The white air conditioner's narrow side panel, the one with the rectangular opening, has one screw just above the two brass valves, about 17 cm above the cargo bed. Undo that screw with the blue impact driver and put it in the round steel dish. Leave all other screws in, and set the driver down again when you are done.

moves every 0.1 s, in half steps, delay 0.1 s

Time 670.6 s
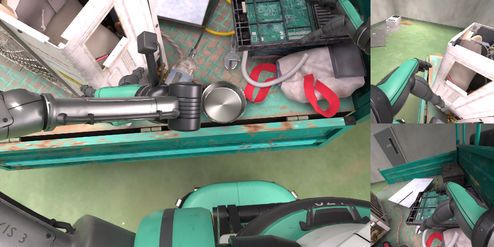C573 R575673372421557521515485598096t515488623i521606624m504606625r487607622l472604602e640651260 L460637314474570567593500537096t515512623i521394624m504394625r487393622l472396602e441555261

hold
L493510495501496497500
L481528489501490493500
L467548479500482487500
L456560466500476482500
L453566452499472480500
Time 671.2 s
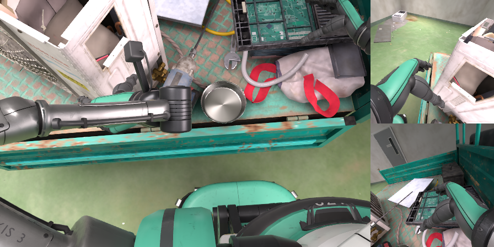C573 R575673372421557521515486598096t515488623i521606624m504606625r487607622l472604602e640651260 L456642312473571565590495543096t515512623i521394624m504394625r487393622l472396602e438558260

L454566445499470480500
L458564443501470479500e459550449
L460562444502470481500
L462562447502470481500
L463562454502470481500
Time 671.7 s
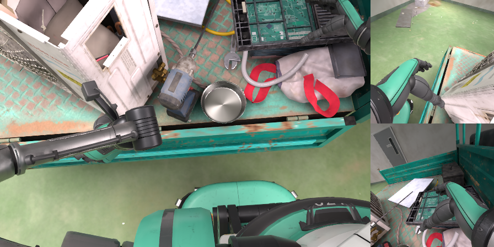C573 R575673372421557521515485598096t515488623i521606624m504606625r487607622l472604602e640651260 L444662296470576557571478567096t515512623i521394624m504394625r487393622l472396602e427570249

L466560455500470482500
L469560455500468482500
L471560456503468483500
L470558459503470483500
L474556462501470484500
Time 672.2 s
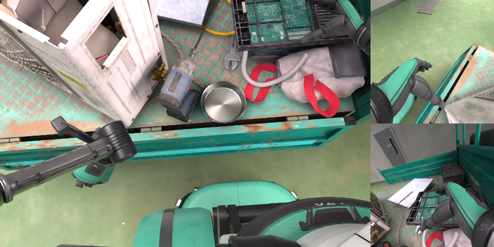C573 R575673372421557521515485598096t515488623i521606624m504606625r487607622l472604602e640651260 L435679285468581550545466583096t515512623i521394624m504394625r487393622l472396602e423577238

L475556463501468484500
L477556463501468484500
L478554466503468483500
L481548471504472485500
L486540476503476487500
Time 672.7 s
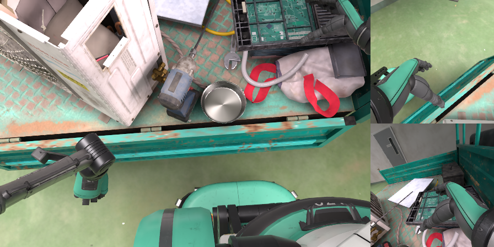C573 R575673372421557521515485598096t515488623i521606624m504606625r487607622l472604602e640651260 L429695275468585542514460591096t515512623i521394624m504394625r487393622l472396602e422581235

L488530481500482491500
L491520487499486494500
L495512491500492496500
hold
hold
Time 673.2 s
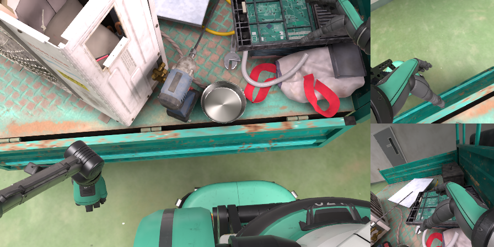C573 R575673372421557521515485598096t515488623i521606624m504606625r487607622l472604602e640651260 L427701271468586539500459591096t515512623i521394624m504394625r487393622l472396602e421584233

hold
R496496500
R482488500504498504500
R459476498508496512500e495500507
R432460494513492518500e494498514
R410444490517490525500e488498520
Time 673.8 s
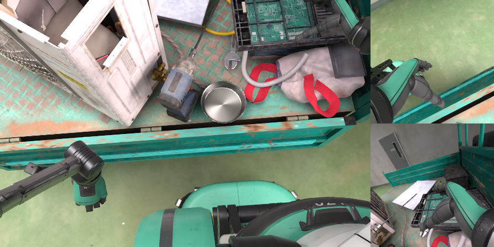C573 R571671372418554521514483598096t515488623i521606624m504606625r487607622l472604602e639652260 L427701271468586539500459591096t515512623i521394624m504394625r487393622l472396602e421583233

R391428483522490534500e480500523
R379418474523490540500e478498527
R376410464520492544500e476496532
R381408455515494548500e475494535
R388414447511498548500e474492538
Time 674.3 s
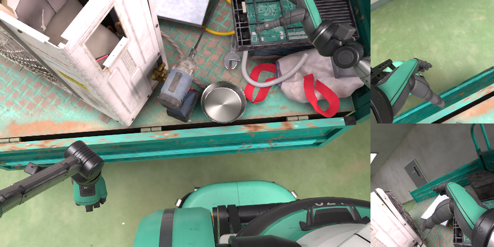C573 R538648366404518521514469594096t515488623i521606624m504606625r487607622l472604602e634651267 L427701271468587539500459591096t515512623i521394624m504394625r487393622l472396602e421583233

R399426441504502547500e473488540
R412444441497506542500e472486541
R426464441490508538500e469484540
R440490443486512530500e470482538
R452512446480516519500e472480537
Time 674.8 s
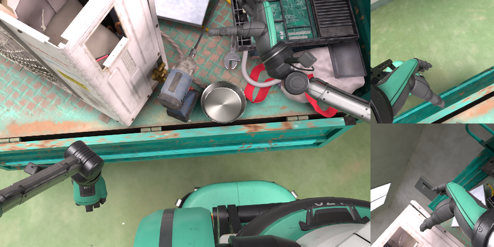C573 R514631351405480526530478593096t515488623i521606624m504606625r487607622l472604602e626648277 L427701271468587539500459591096t515512623i521394624m504394625r487393622l472396602e421583233

R466532450478518509500e473480536
R478546453476520501500e476480532
R489556456477520494500e479480529
R498560461480518488500e481480525
R507558465484516486500e484482522
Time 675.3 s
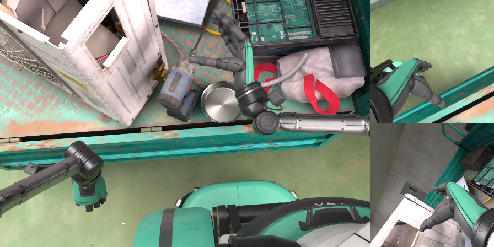C573 R508643339412485546547498588096t515488623i521606624m504606625r487607622l472604602e620643286 L427701271468587539500459591096t515512623i521394624m504394625r487393622l472396602e421583233

R511550472486514485500e487484518
R512538478489512488500e488488513
R511526486495508489500e493492508
R505514493497504495500e497496504
R502504499499502498500
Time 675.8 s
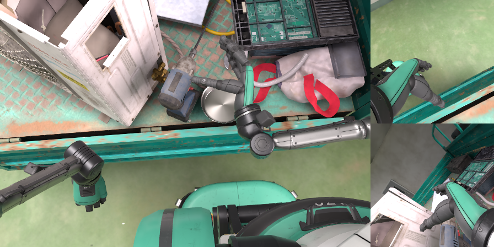C573 R511654333417499555555500583096t515488623i521606624m504606625r487607622l472604602e617640290 L427701271468587539500459591096t515512623i521394624m504394625r487393622l472396602e421583233

hold
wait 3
R500500500 L500500500
R500508500e505526484 L500506500e501506502
R500518500e510554466 L500518500e500516504
R502532499e511574461 L502530499e501526506
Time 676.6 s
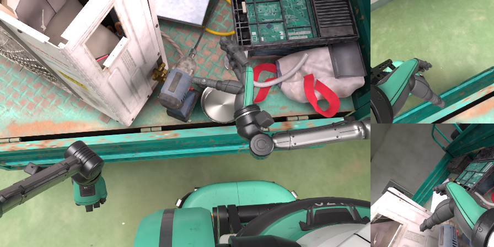C573 R511655333417499556556500583096t515488623i521606624m504606625r487607622l472604602e617641289 L427701271468586539500459591096t515512623i521394624m504394625r487393622l472396602e421584233

R502538499e508580462 L500536500e500532509
R502548499e505584462 L500546500e501540511
R501554502500500500500e503582461 L500552500e498550510
R501552502e500574469 L500552500497500499500e498548510
R500546500e499566476 L500544500e501538515
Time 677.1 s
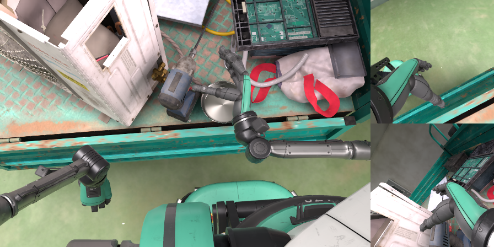C573 R511667333417500556556500583096t515488623i521606624m504606625r487607622l472604602e618662278 L427713271468587539500459591096t515512623i521394624m504394625r487393622l472396602e421594235

R499542498498500501500e499562480 L500540500e502532517
R502542499e499562480 L502542499e501532515
R502540499e499560485 L500540500e503530519
R500542500e499560485 L498540501e501528520
R500542500e496560484 L500542500e501532520
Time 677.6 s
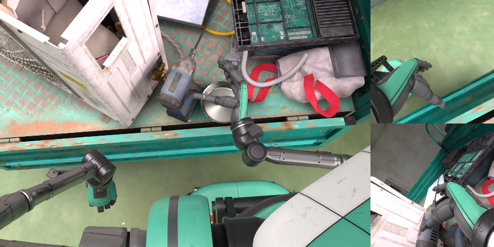C573 R511679333417501556556501583096t515488623i521606624m504606625r487607622l472604602e618679273 L427725271469587538500460592096t515512623i521394624m504394625r487393622l472396602e421604239

R500542500e496560484 L502542499e502530521
R500540500e496558484 L500540500e503530523
R500542500e496558484 L500542500e502532521
R500542500e496558484 L500542500e503532523
R500542500e496558484 L502542499e504530525
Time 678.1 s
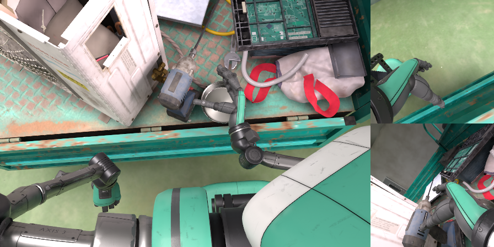C573 R511690333417501556556501583096t515488623i521606624m504606625r487607622l472604602e617695269 L427736271469587538500460592096t515512623i521394624m504394625r487393622l472396602e422612245

R500542500e495558482 L500540500e504530525
R502542499e495558480 L499540503e505530527
R501538497e495558480 L500540500e505528529
R500538500e492558479 L500540500e506528530
R500536500e491558478 L500538500e507526532
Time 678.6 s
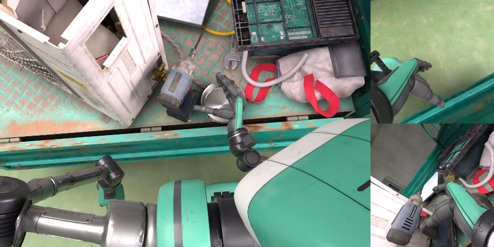C573 R511702333417501556556501583096t515488623i521606624m504606625r487607622l472604602e616710264 L427747271469587538500460592096t515512623i521394624m504394625r487393622l472396602e423621251

R500530500502500499500e490558476 L501532502e511520535
R502522499e490552476 L501522502503500501500e514510533
Re489532474 L500510500e512502523
L498502501
hold
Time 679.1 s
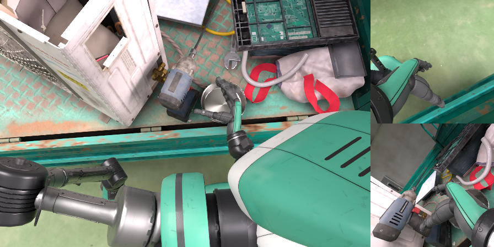C573 R511709333417501556556500583096t515488623i521606624m504606625r487607622l472604602e614724257 L427755271468587539500459591096t515512623i521394624m504394625r487393622l472396602e426625260

R499504498
L502502499
hold
Re503498510
R499500498501500502500e514494545
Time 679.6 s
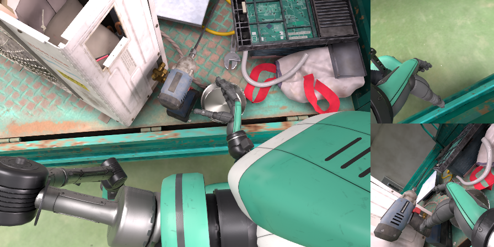C573 R511708333417501556556500583096t515488623i521606624m504606625r487607622l472604602e613723257 L427754271468587539500459591096t515512623i521394624m504394625r487393622l472396602e426625260

Re522486574
Re521480586
R501500502e516474586
Re511470584
Re507466581
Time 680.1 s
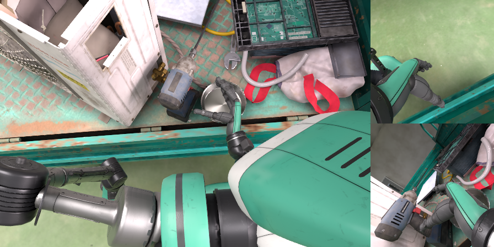C573 R511708333417499556556500583096t515488623i521606624m504606625r487607622l472604602e618720274 L427754272468587539500459591096t515512623i521394624m504394625r487393622l472396602e426625260

Re502462580
Re497458578
Re492454573
Re488450569
Re482446567
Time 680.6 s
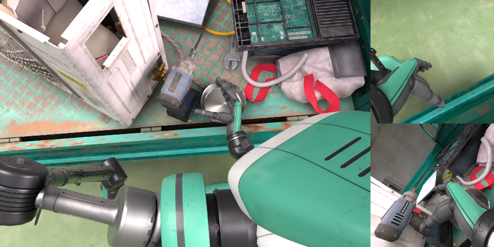C573 R511708333417500556556500583096t515488623i521606624m504606625r487607622l472604602e618709295 L427755271468587539500459591096t515512623i521394624m504394625r487393622l472396602e426625260

Re477444565
Re474442560
R485500501499504498500e459462539
R463502503500512500500e440496510
R440504506500520500500e411520487
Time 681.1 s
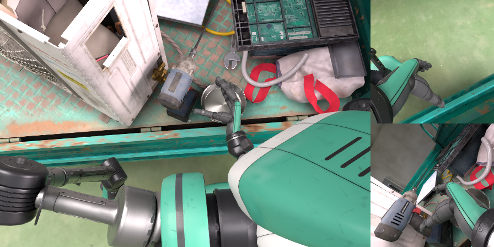C573 R510708333418500557557500582096t515488623i521606624m504606625r487607622l472604602e611696310 L427754272468587539500459591096t515512623i521394624m504394625r487393622l472396602e426625260

R420504509498526501500e385528473
R409504519498530501500e373520461
R412504529500532500500e375508456
R427502537499526498500e393494460
R446502539497520499500e419488469
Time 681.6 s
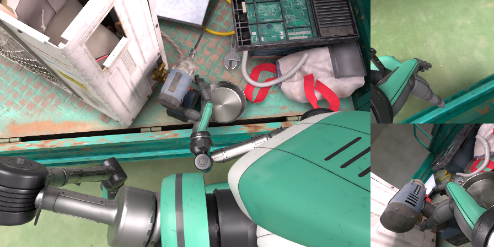C573 R490709338434499575575500566096t515488623i521606624m504606625r487607622l472604602e582700303 L427755272468587539500459591096t515512623i521394624m504394625r487393622l472396602e426625260

R464500536498514501500
R476500528500510500500
R485500519499506498500
R488500511
R490500507
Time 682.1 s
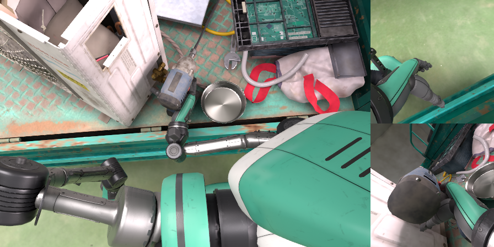C573 R481709347444499583583500556096t515488623i521608624m504606625r487607622l472604602e567697297 L427755271468587539500459591096t515512623i521394624m504394625r487393622l472396602e426625260

R496500504500500500500i500498501
Ri500497501
hold
Ri500499500
Rm500498500
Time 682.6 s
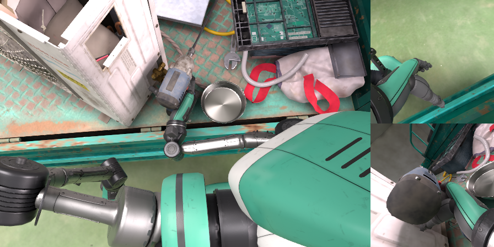C573 R481709348445499583583500555096t515488623i521606624m504606625r487607622l472604602e566697296 L427755271468587539500459591096t515512623i521394624m504394625r487393622l472396602e426625260

Ri498500500m500481499r500489501l500498501
Ri497499501m500456485r500458494l502476507
Rm502445462r502436467l506446496
R496500500i497497501m502458456r503449447l507439468
Rm502482469r502476456l504462454
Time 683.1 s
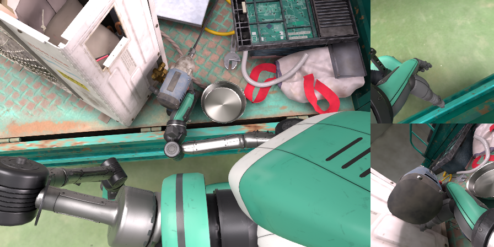C573 R481709348445499583583500555082t515488623i519608623m504562610r488563614l474578609e566697296 L427754271468587539500459591096t515512623i521394624m504394625r487393622l472396602e426625260

Ri497498501l502488463
Ri497496501m500499495r500500491l501500486
Ri497496501m500499496r500500491l501500488
R500492496m500499495r500501490l501501486e496492497 L500494500
R500478496m500499495r500501489l501501485e496476493 L500480500e500482491
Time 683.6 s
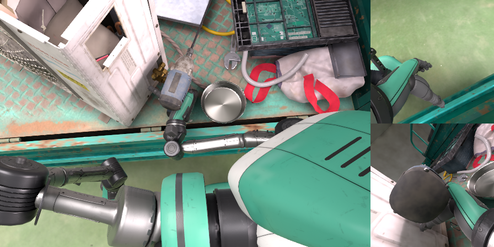C573 R480709348444500583583500556072t515488623i515606623m506544579r490539576l478538574e566697297 L427755271468587539500459591096t515512623i521394624m504394625r487393622l472396602e426625260

R500464496m501499494r501501488l502502484e496464488 L500470500e497476486
R499464494m501500493r501501487l502502483e496464488 L501474497e494482483
R500484496i501497501r500502487l501503482 L502490495
Rm500501493r500503486l501503481
Rm500501493
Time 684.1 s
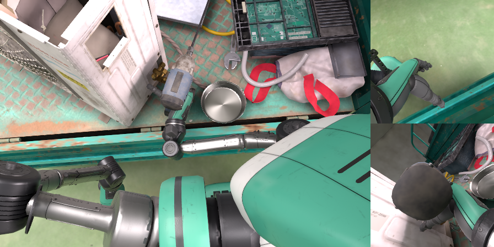C573 R480705347444497583583501556072t515488623i514606623m506543577r491538575l478537572e565691294 L427750271468587539500459591096t515512623i521394624m504394625r487393622l472396602e425621257

R500490500i501498501r500504485l501503481 L500498500
Rm500501492l501503480
Ri502498500
R501492497i502496501 L501498497
Rm500502492r499503485l501503479
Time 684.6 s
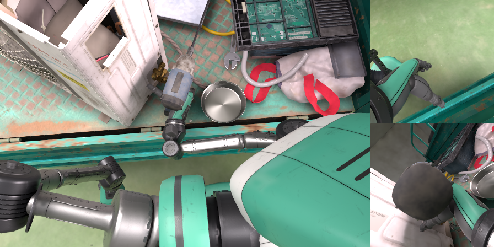C573 R480705348444497583583501556072t515488623i515605623m506543576r491538574l478537572e565691294 L427750271468587539500459591096t515512623i521394624m504394625r487393622l472396602e425621257

Rt500501500i501496501m500502491r499503484
Ri500495502l501503478
Ri500494502
Ri500494502r500503484l501503478
Ri500493502m500503491r500503483
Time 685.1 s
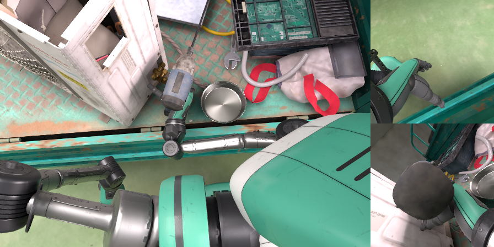C573 R480705348444497583583501556068t515489623i516601625m506543576r490538574l479535572e565691294 L427750271468587539500459591096t515512623i521394624m504394625r487393622l472396602e425621257

Rt500499500
Ri500494501l501504478
hold
Rm500504491
Rr499503483
Rm500504490
Ri499497501
Rt499502500m499505490r500503482
Rt500502500
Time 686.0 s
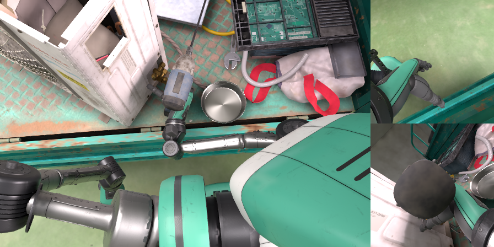C573 R480705348444497583583501556068t515487623i515597626m506543576r490537573l479535571e565691294 L427750271468587539500459591096t515512623i521394624m504394625r487393622l472396602e425621257

Ri500495501
Rl501504478
hold
Ri501497501
Rt500501500m500505491
Rt500502500
Rt500503500
Rt500503501
Ri500497501m500505491
hold
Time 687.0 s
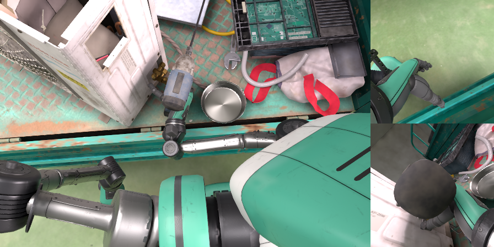C573 R480705348444497583583501556063t515492623i516597626m506543576r491536573l479534571e565691294 L427750271468587539500459591096t515512623i521394624m504394625r487393622l472396602e425621257

Ri499497500r499504483
Rt500500499
Ri499497500l500504478
Rt500499500
Rt500500501i500499501
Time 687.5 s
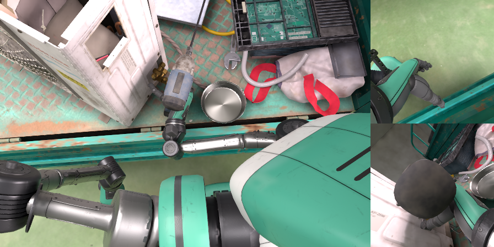C573 R480705348444497583583501556062t516493623i515596626m506543576r490536573l479534571e565691294 L427750271468587539500459591096t515512623i521394624m504394625r487393622l472396602e425621257

hold
Ri501497501
Rt500500499i501496501
Rl500504478
hold
Ri500498500
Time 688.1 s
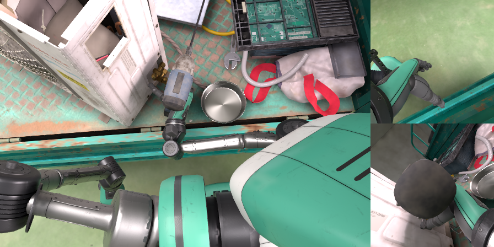C573 R480705348444497583583501556063t516492623i515598626m506543576r490536573l479534571e565691294 L427750271468587539500459591096t515512623i521394624m504394625r487393622l472396602e425621257

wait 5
Ri500498501
Rt501500500
Ri501497501
Rr500504483
hold
hold
Ri500497500
Rt499500500
hold
Ri499498501
hold
hold
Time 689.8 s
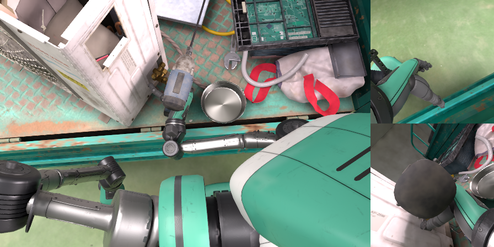C573 R480705348444497583583501556062t516492623i516596626m506543576r491536573l479534571e565691294 L427750271468587539500459591096t515512623i521394624m504394625r487393622l472396602e425621257

Ri500496501m500506491r499504483
Ri500496501
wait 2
Ri500497501
Rt501500500r499504484
hold
Ri501496501
Ri501497501
Rt501500500i501498500
hold
Ri500498500m499505491
Rm499505491
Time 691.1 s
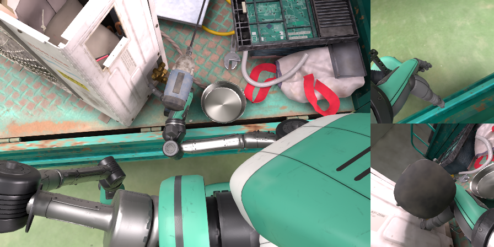C573 R480706348444497583583501556064t517492623i516599625m506543576r490536573l479534571e565691294 L427750271468587539500459591096t515512623i521394624m504394625r487393622l472396602e425621257

Ri500499501
Ri500498501
Ri500496501r500504484
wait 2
Ri501498500m500505491
Rt501499500
hold
Ri500498501
hold
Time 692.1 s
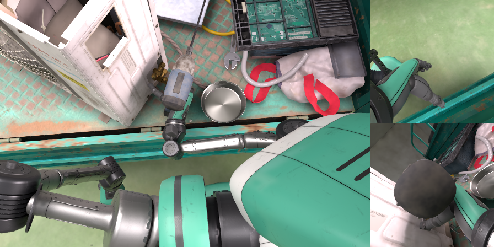C573 R480706348444497583583501556064t518491623i516598626m506543576r491536573l479534571e565691294 L427750271468587539500459591096t515512623i521394624m504394625r487393622l472396602e425621257

Ri500497501m500505491
Ri500496501
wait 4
Ri499496501r499504484
hold
hold
hold
Ri500497501
hold
hold
Ri501496501
hold
Ri501497500
Ri500498500
hold
hold
hold
Ri501498501
Ri500497501
hold
Ri500496501
